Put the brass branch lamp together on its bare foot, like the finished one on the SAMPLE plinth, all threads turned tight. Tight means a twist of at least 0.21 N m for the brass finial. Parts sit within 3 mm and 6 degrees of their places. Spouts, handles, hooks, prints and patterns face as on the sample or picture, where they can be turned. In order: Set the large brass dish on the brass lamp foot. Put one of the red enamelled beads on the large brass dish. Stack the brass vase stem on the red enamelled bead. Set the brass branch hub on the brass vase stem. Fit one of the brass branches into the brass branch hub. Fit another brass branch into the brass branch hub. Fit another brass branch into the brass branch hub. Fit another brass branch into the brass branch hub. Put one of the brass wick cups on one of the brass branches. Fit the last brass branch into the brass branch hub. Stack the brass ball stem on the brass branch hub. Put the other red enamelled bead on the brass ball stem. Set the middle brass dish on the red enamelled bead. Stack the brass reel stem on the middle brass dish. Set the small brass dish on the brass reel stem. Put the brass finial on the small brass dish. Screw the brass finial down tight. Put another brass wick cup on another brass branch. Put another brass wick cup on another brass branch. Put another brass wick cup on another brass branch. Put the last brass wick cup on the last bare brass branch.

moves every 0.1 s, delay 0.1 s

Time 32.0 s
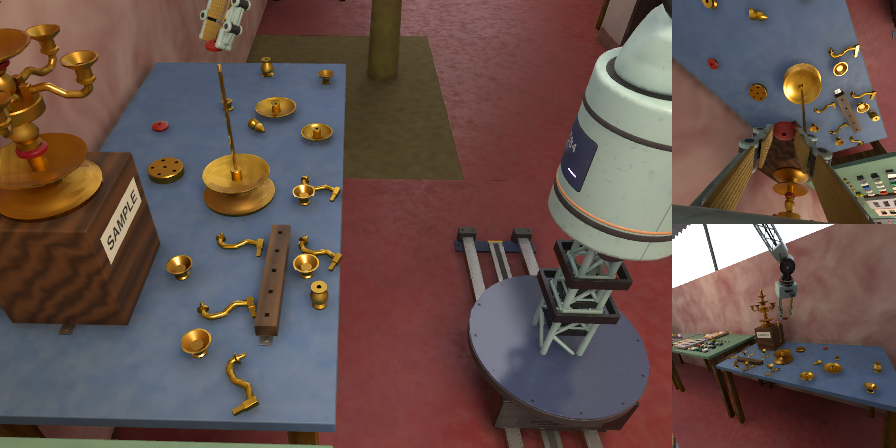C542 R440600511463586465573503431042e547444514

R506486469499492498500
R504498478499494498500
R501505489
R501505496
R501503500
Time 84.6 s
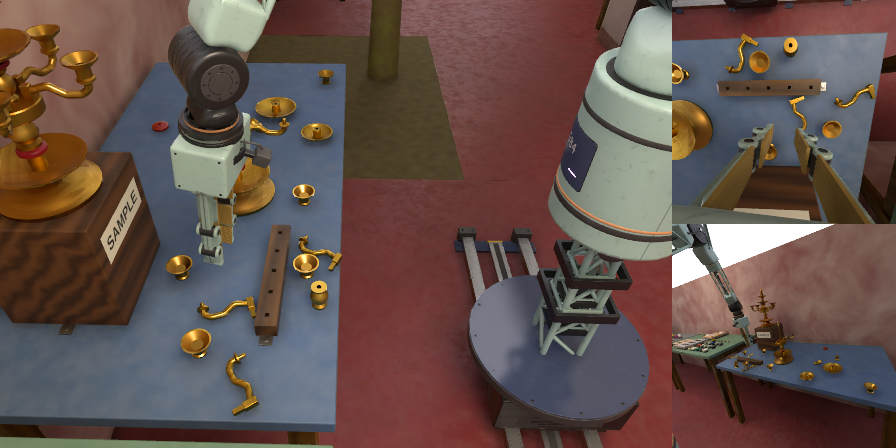C542 R449658414488599505489503401043e521475433

R518522440498467498500
R516521447498471498500
R513521457498476499500
R509521469497482499500
R506519480497489499500
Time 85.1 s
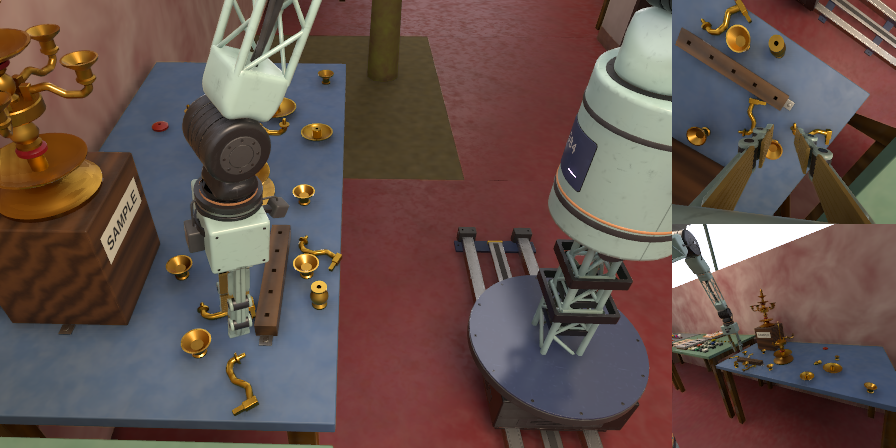C542 R459669386490599499542504409043e522483414

R502515489498494500500
R500509495
R499505499
hold
R500500500
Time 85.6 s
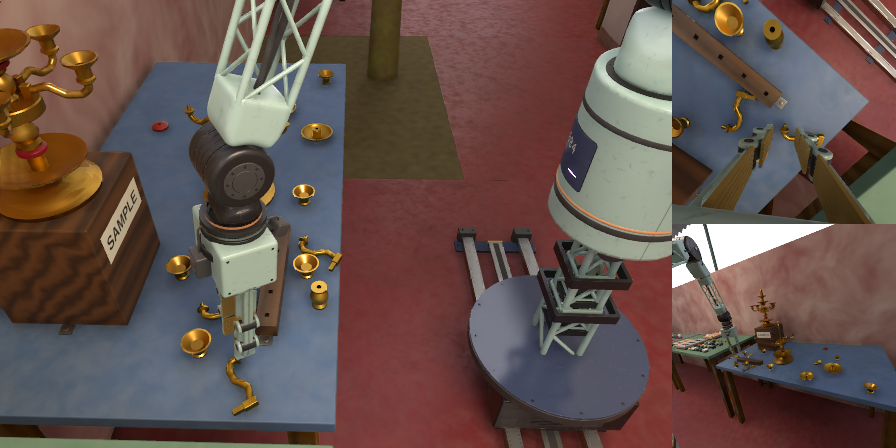C542 R459675382490599497549502413043e521489411

hold
hold
hold
R500505499
R499511499
R499518499
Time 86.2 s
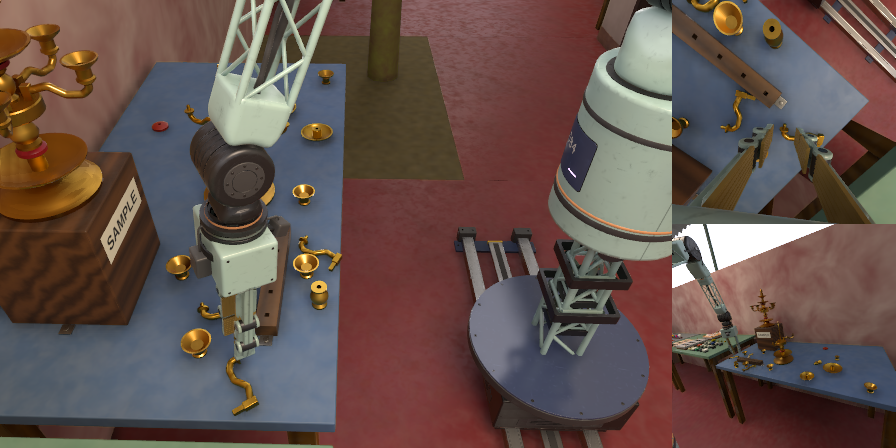C542 R459676381490599496549502413043e520489411

R499522499
R499520500
R499515500
R500509500
R500507499
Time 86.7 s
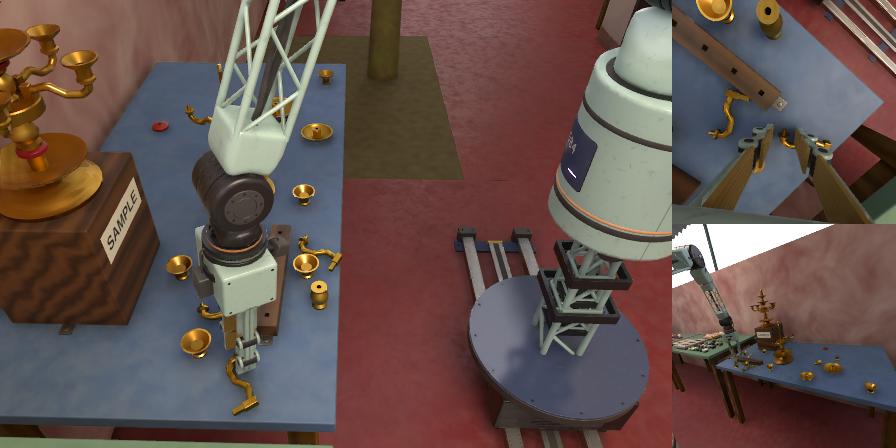C542 R459686381490599497549502413043e517498409

R500503500
hold
hold
R500500500500500500460
R500500500500500499460
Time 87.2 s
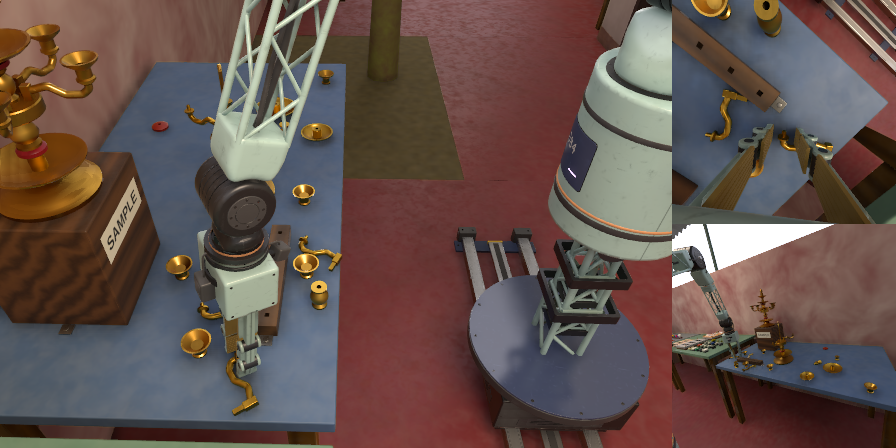C542 R459687381490599496549502413043e517499409

R500500500500500500460
R500500500500500500466
hold
hold
hold
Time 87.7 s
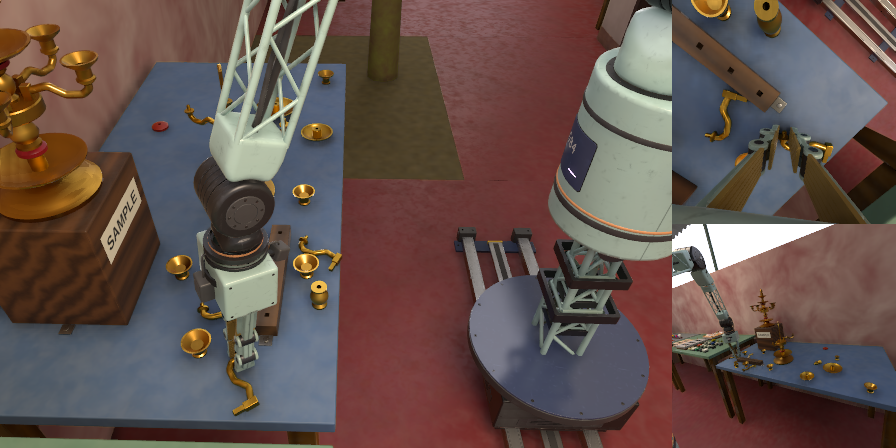C542 R459688381491599496549502413020e516499409

hold
R499493500
R499486500
R499478504501497498500
R497474511504492495500
R493470521508485491500
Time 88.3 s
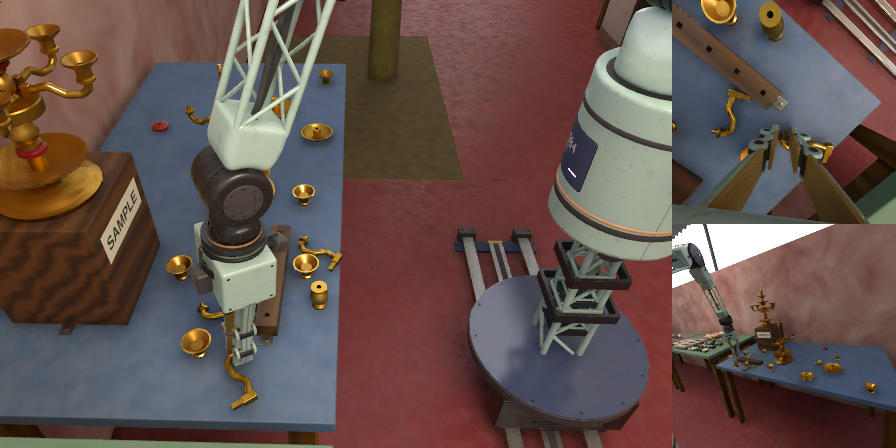C542 R459682382491600497551502414020e518495410

R489467529512479489500
R484468536516476488500
R481469540519474488500
R479472541521473490500
R478474541523473492500
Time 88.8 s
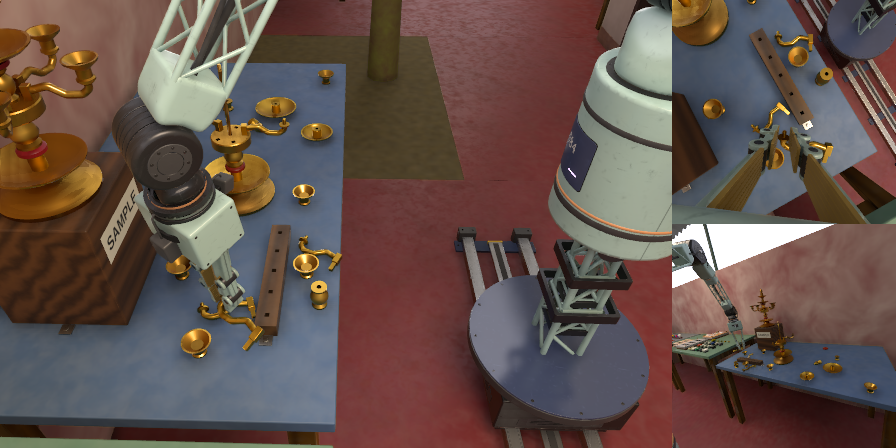C542 R452665398508598519581505442020e516494414

R478475541525473494500
R477476541526473496500
R476476541527474498500
R475475541527474499500
R474477540527474501500
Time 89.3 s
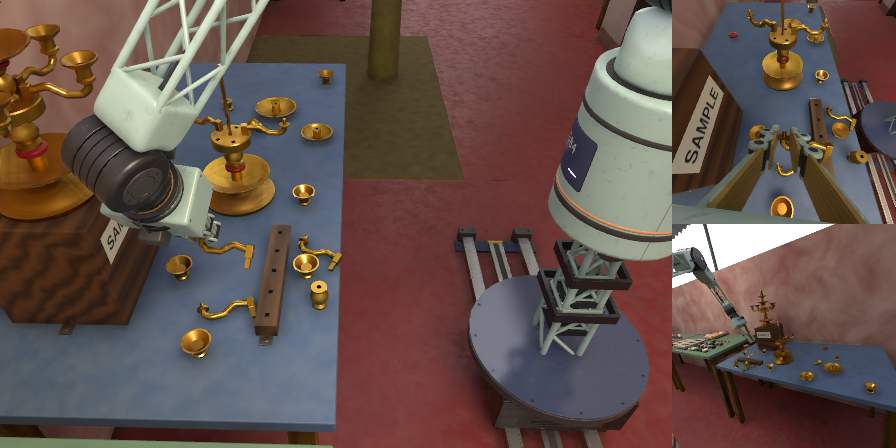C542 R439651421500580559599507491020e516501408

R474477541528474502500
R475478540526475504500
R476480538524476505500
R478483536521478506500
R478486535519481507500
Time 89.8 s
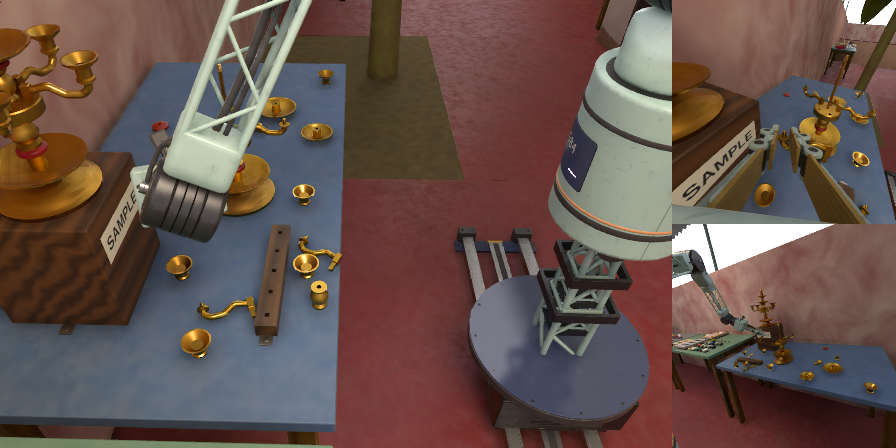C542 R425638443463546580592504540020e516502406

R482491531514485506500
R488496525509490504500
R495499518506495502500
R499502511503498501500
R501501506
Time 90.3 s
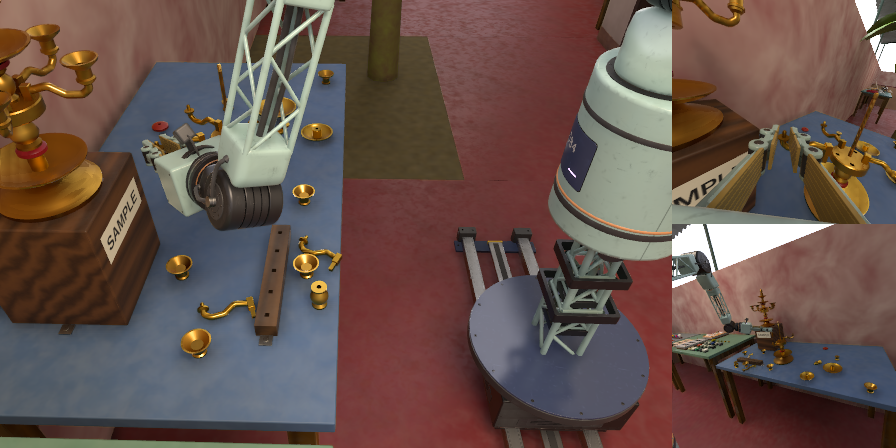C542 R417634458440525576578500562020e512505413

hold
hold
hold
R501501506
R502502513
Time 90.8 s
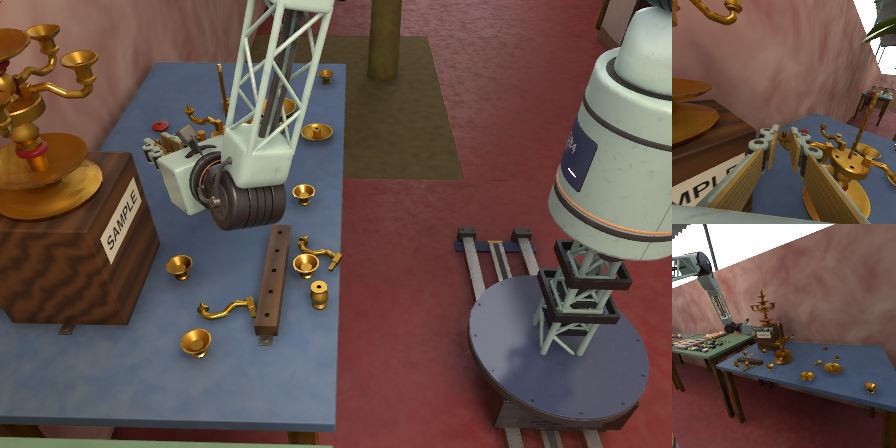C542 R417635460440524576578500562020e511506414

R504502520
R506502525
R505502525
R505503522501501500500
R504502516
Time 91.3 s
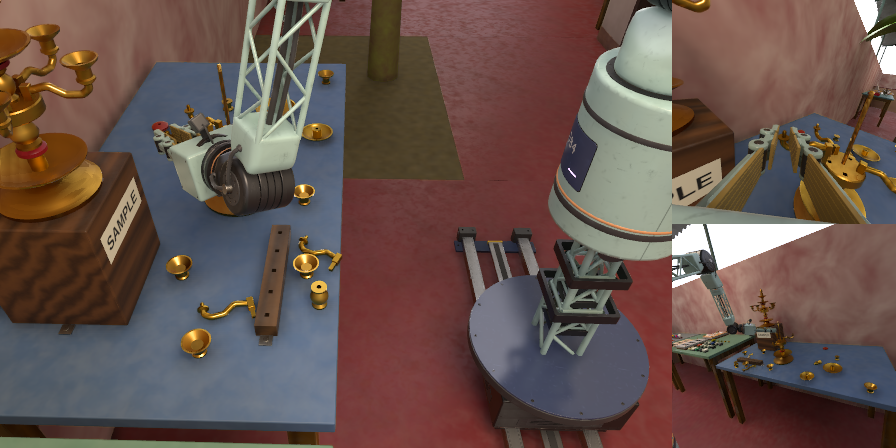C542 R420636470439524575578500563020e509505421

R503503511
R501505506501501500500
R500507502
R500508500
R501509500
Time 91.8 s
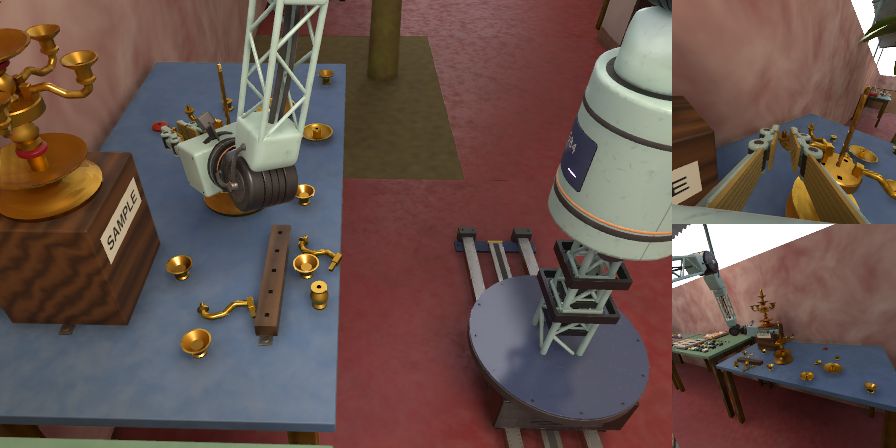C542 R421638476440523577579500562020e507507424

R500509500
R500509501
R500507500
R500506500
hold
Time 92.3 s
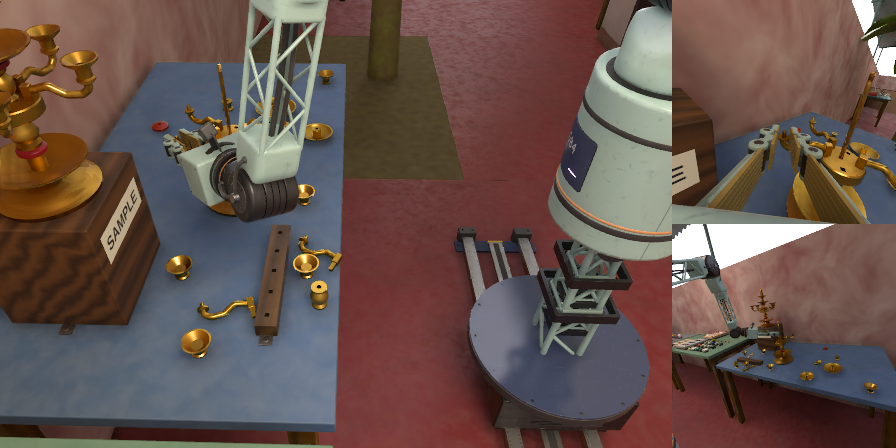C542 R421643476440523577579500562020e505512423

hold
hold
R500500500500500500517
hold
hold
hold
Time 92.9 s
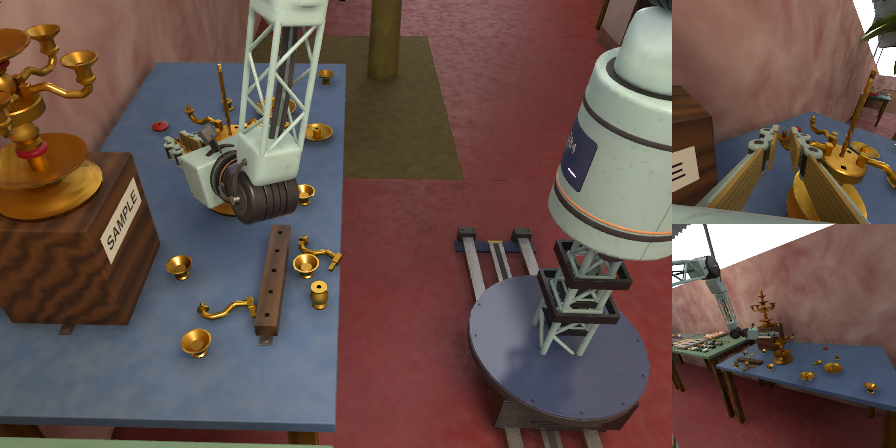C542 R421644476440523577579499562020e505512423

hold
hold
hold
hold
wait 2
R503495497
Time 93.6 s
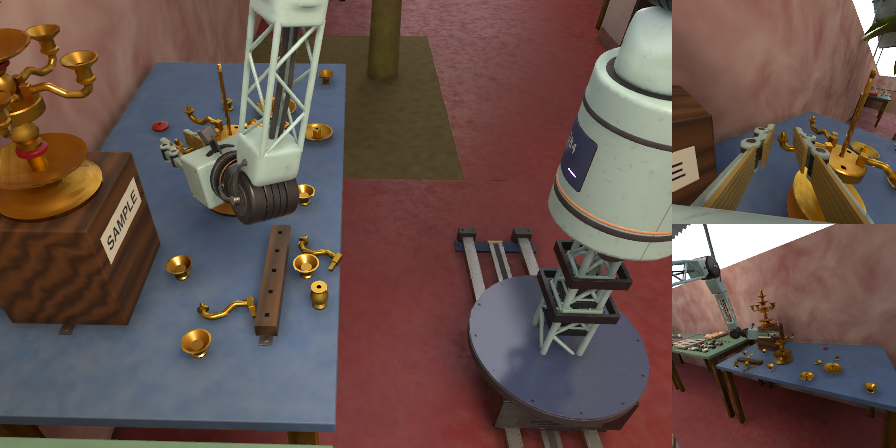C542 R421644476440523577579499562038e505512423

R506489493
R508486490499500499500
R508488488497502497500
R510494483491505493500
R512502478485507487500
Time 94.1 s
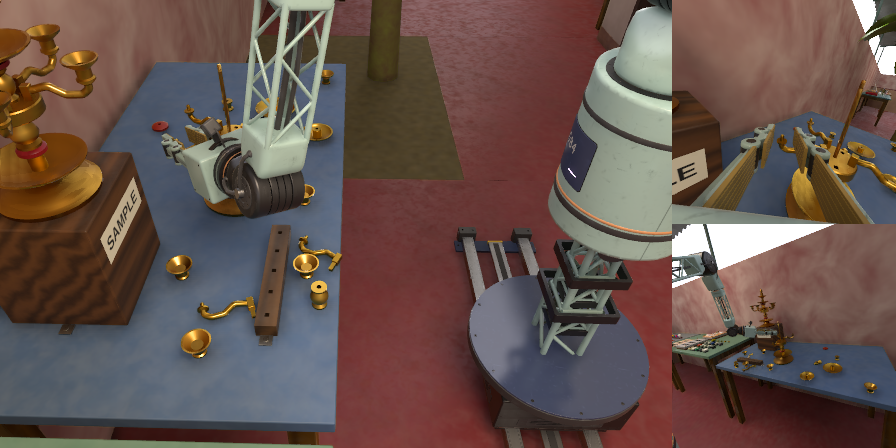C542 R424639472440525576579499562038e508506421

R513507474479508484500
R514512471475509482500
R514514471473509483500
R512514472473507486500
R510513474474506487504
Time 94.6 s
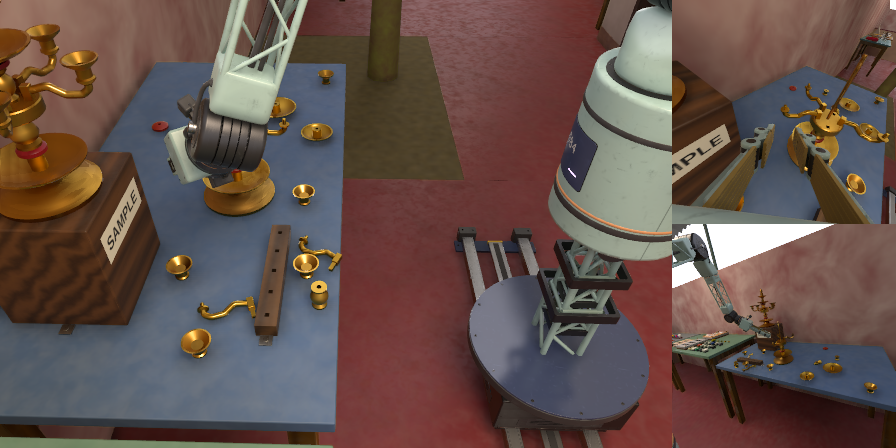C542 R432643458463564567587498550038e517486422

R510513475475505489500
R508514476475505491500
R509514477476505492500
R507513479477504493500
R506512480479503494500
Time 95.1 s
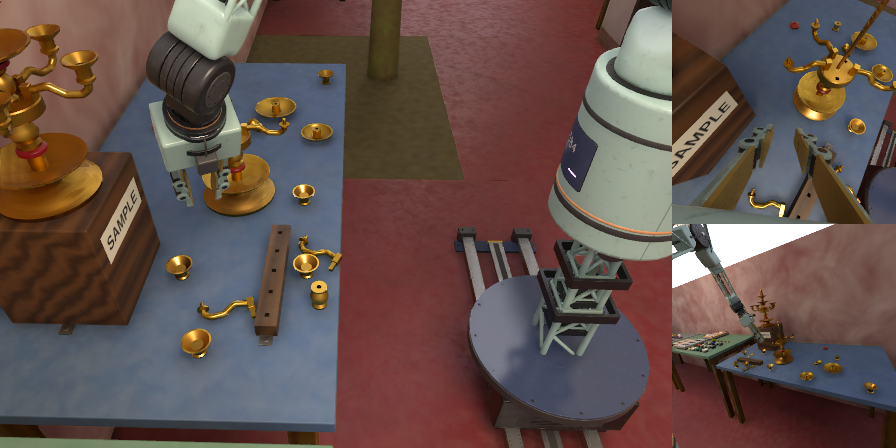C542 R437651444482591537591501541042e518478434

R505512481480502495500
R503512481481502495500
R502512482481503495500
R501513481481502495500
R500513481482502495500
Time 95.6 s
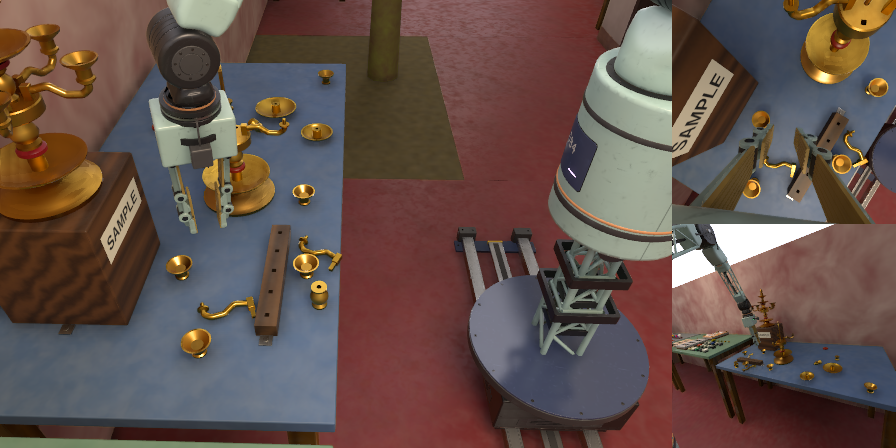C542 R440657433492599506593506535042e515478444

R499514481482502495500
R497514480481501494500
R495516478479500493500
R493520473476499490500
R491521473476499489500
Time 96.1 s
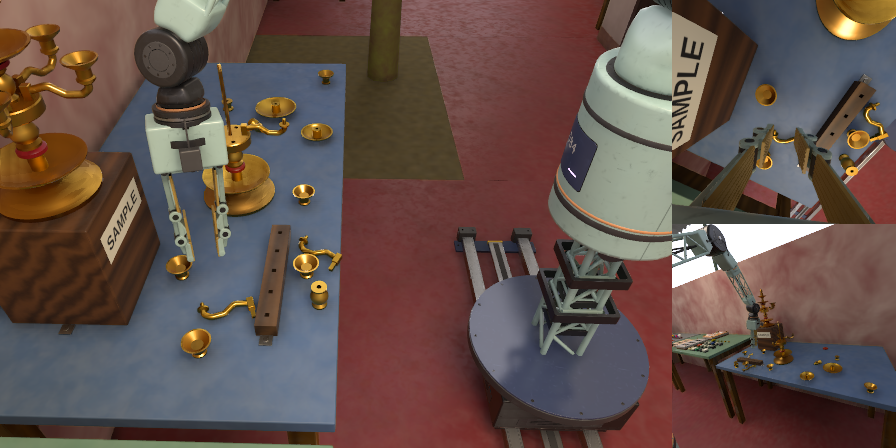C542 R439665422502597476595505531042e507489453

R491520478480499492500
R496515485486499495500
R498510491492500498500
R499507497
R500503499
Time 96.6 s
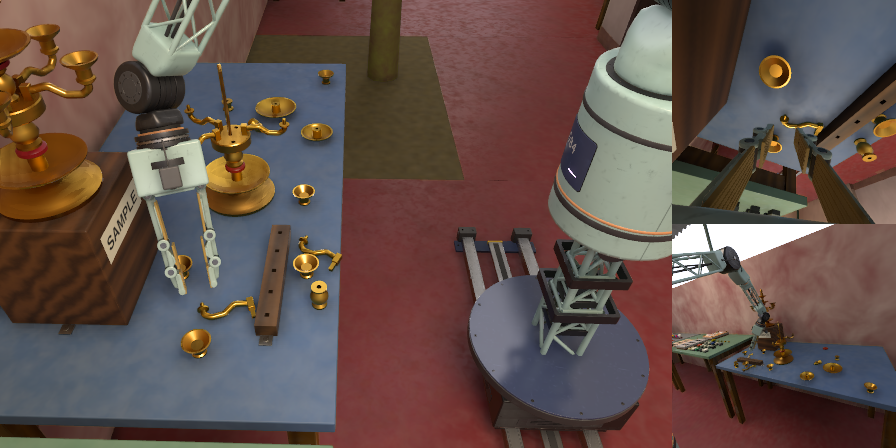C542 R436674412516586451595500533042e497510460

R500502500
hold
hold
R501504499
R501510497
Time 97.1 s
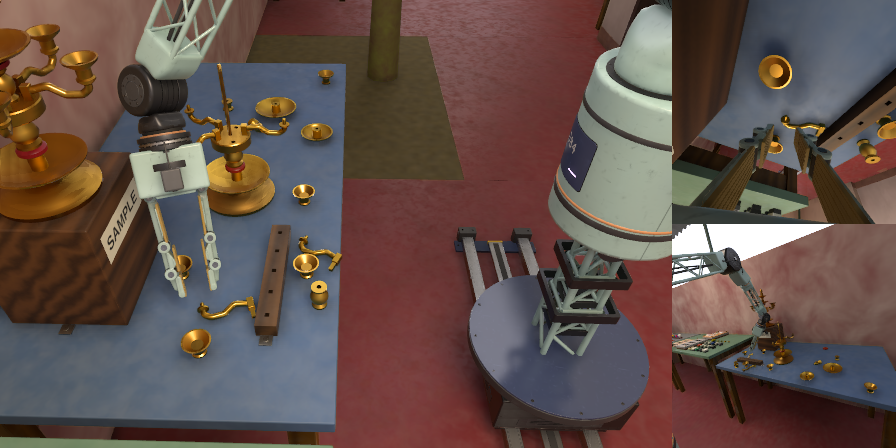C542 R436675412516585450595502532042e497511461

R502518495
R502522494
R501519494
R501514495
R501509497
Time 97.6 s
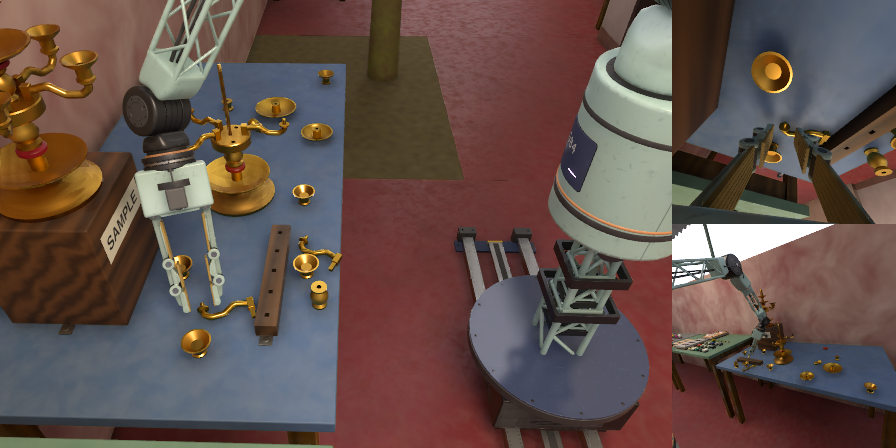C542 R437684409516585450595501532042e495518459

R501506499
hold
R500501500
hold
hold
R501500499500500500460
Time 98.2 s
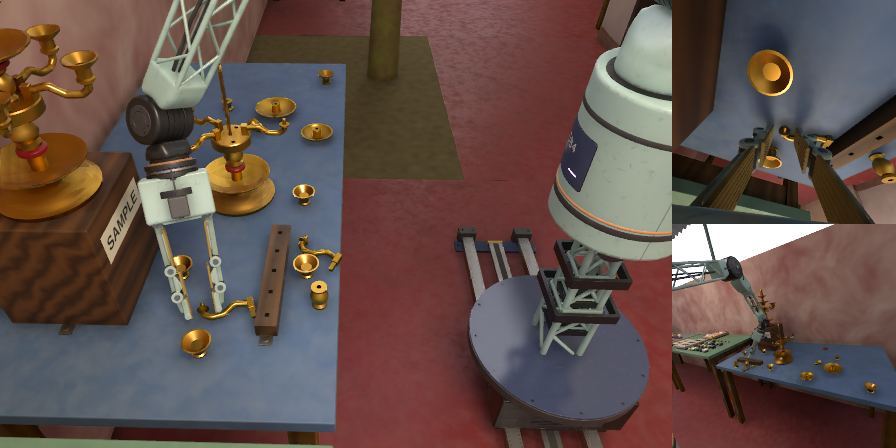C542 R437687408516585450595502532042e494520458

R500500500500500500460
R500500500500500500460
R500500500500500500466
hold
hold
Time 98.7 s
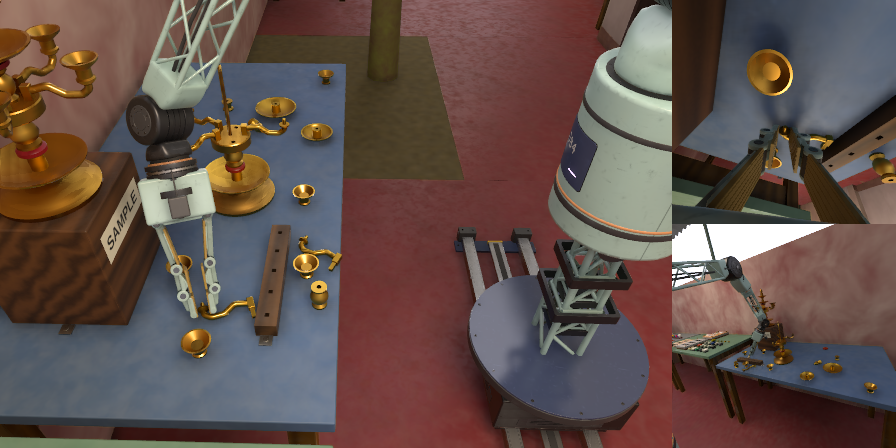C542 R437687408516585450595502532021e494520458

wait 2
R500494500
R500488500500501499500
R500484502502504499500
R499484503504508498500
R501485506507517496500
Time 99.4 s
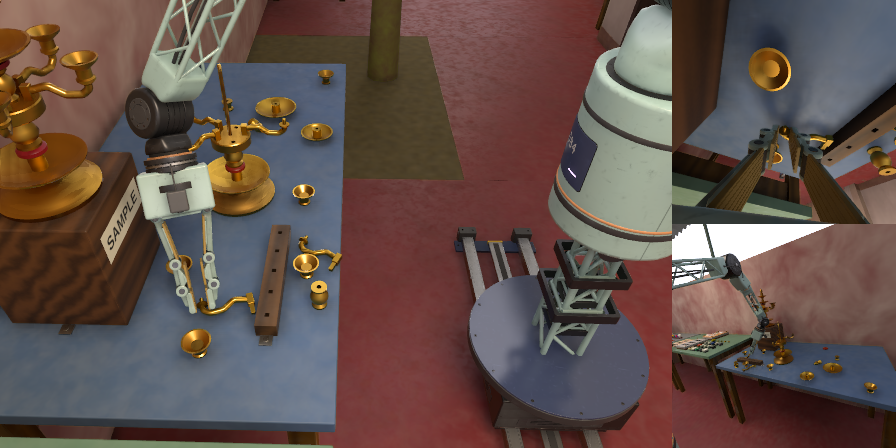C542 R437683408514586450596501529021e496516458

R502486509510525494500
R504486511511529493500
R504486511511530491500
R505487511510531490500
R506488511508531490500
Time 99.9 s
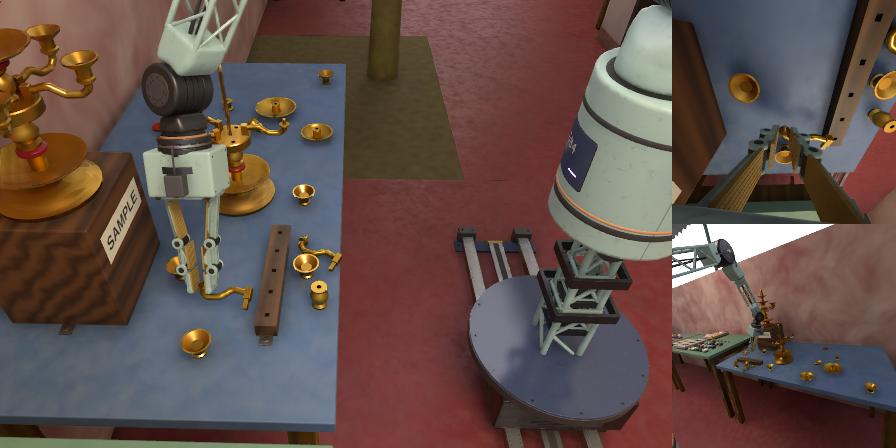C542 R438675413502592460598489482021e502500456

R508488511507530490500
R508488512506530489500
R508488512504531489500
R508489512503531488500
R508488512502531488500
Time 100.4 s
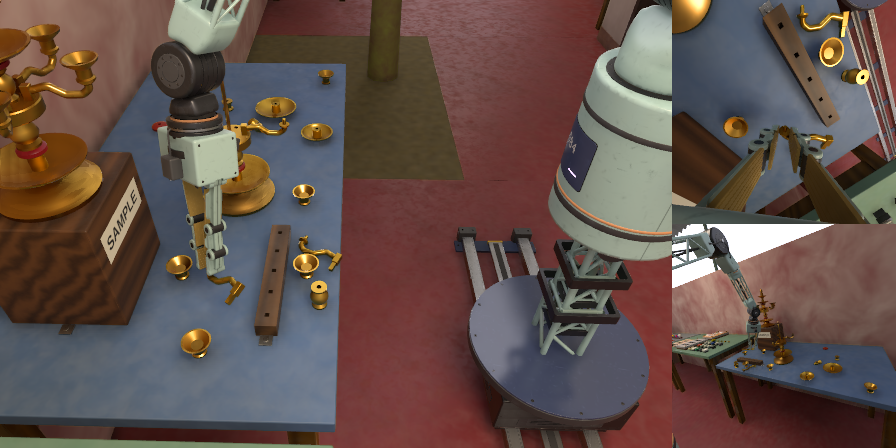C542 R442669420499596471566478428021e507489454

R509489512501531488500
R509489512500531488500
R508489512499531488500
R507489513498531488500
R508489513496530489500
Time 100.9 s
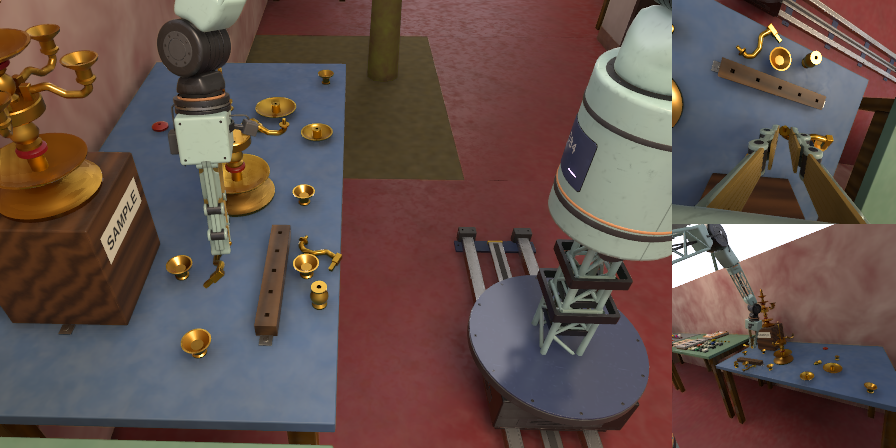C542 R447662426502596471507471405021e510483458

R508488512495530489500
R507487512495530490500
R508488512494530490500
R508488513493530490500
R507488513493530491500
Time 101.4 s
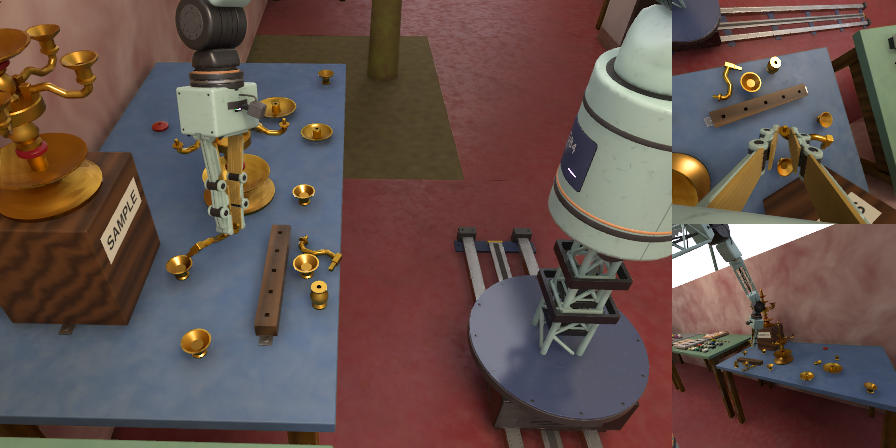C542 R451656433501593462447468421021e512477468

R507487513492530491500
R507487512492530491500
R506487513491530492500
R506487513490530493500
R506487514490530493500
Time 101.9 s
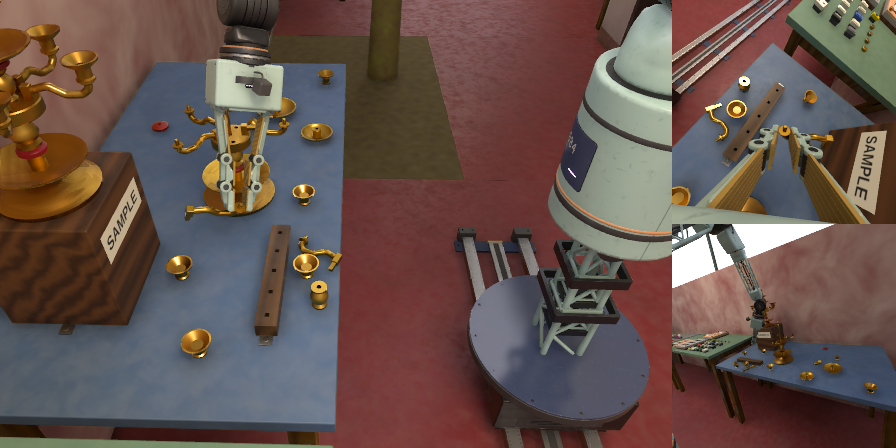C542 R455649440489587452408472471021e517470479

R506487514489531494500
R505486514489531495500
R505487513489530496500
R504488513489529496500
R503489513490528497500
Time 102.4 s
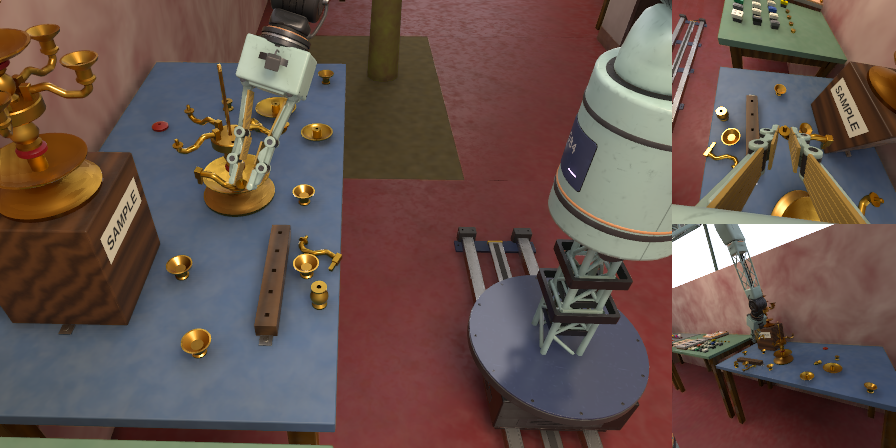C542 R458642448466578448407483534021e523463488

R503490512491527499500
R503491512491526500500
R502491513491526502500
R501491514492527503500
R501494514494524503500
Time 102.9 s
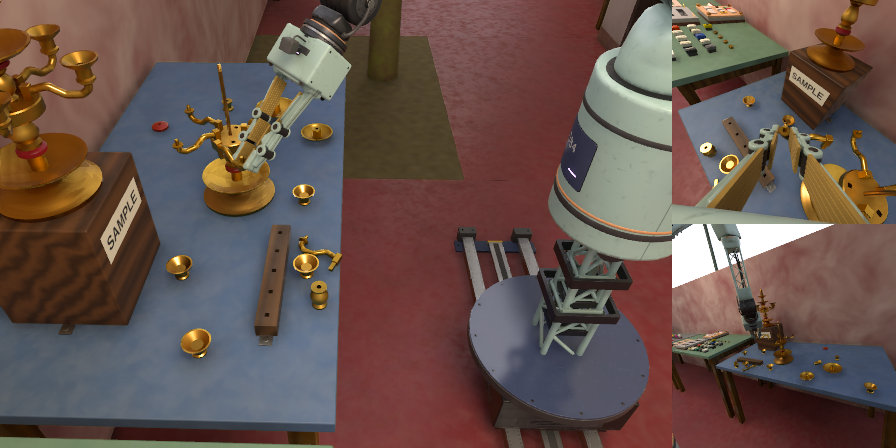C542 R460636455442570458438495578021e525460489

R500497514496519503500
R498500512497513502500
R498501507499506501500
R498502504500502501500
R499501501
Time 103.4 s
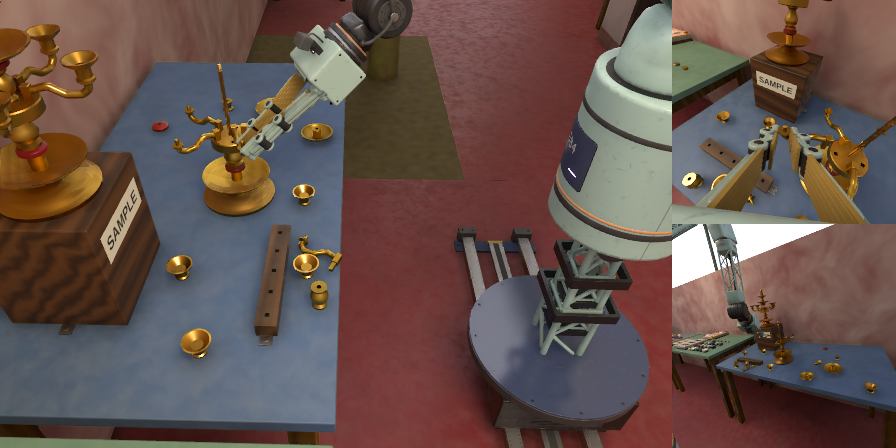C542 R460635462429565473464500593021e523462485

hold
hold
hold
R500500501
R498501505
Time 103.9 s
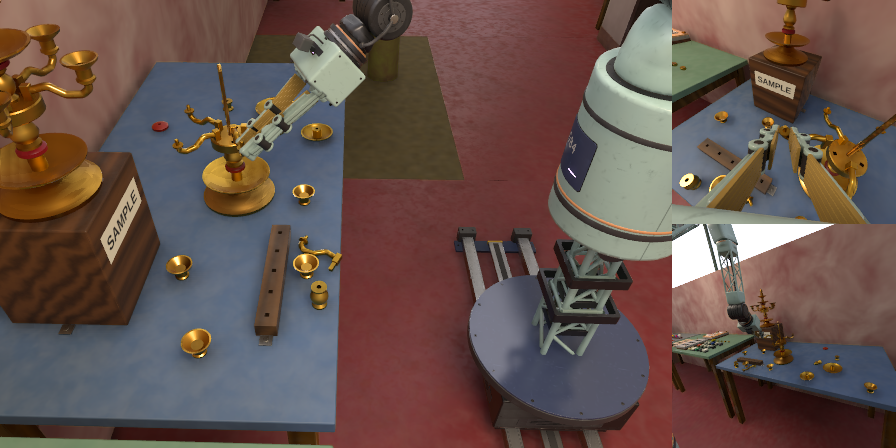C542 R460635463428564473465500594021e523463485

R496502510
R495502515
R495502517
R496504513
R497505509501500500500
